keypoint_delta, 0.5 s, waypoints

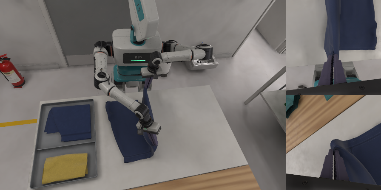R 184 1012 342, 40 85 -34, -78 51 35, 4. L 130 949 718, -8 100 -2, -96 -9 -27, 4. Base. Camera 1194, 9 83 56, 99 -11 0

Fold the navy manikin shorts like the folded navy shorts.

R510500502496502502504498498 L504500502504500501496500499 B500500499
